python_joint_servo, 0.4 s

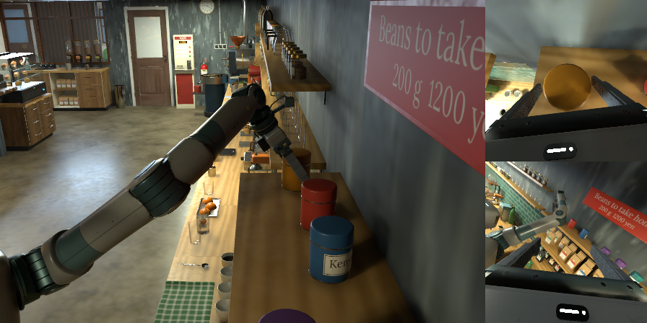R joints 103 38 -19 122 -69 72 12, 339 -73 181, 21 96 -17, 92 -14 36, 128. L joints 130 18 64 72 79 86 -43, 401 826 31, 29 47 -83, 85 -53 0, 128. Torso joints 945. Camera 1122 -72 476, -68 65 -33, 69 72 -1
right.servo_j([1.802, 0.658, -0.336, 2.122, -1.197, 1.254, 0.206])
right.gripper.move(0.128)
left.servo_j([2.262, 0.307, 1.123, 1.249, 1.387, 1.498, -0.744])
left.gripper.move(0.128)
torso.move(0.945)

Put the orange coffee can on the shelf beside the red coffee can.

left.gripper.move(0.092)
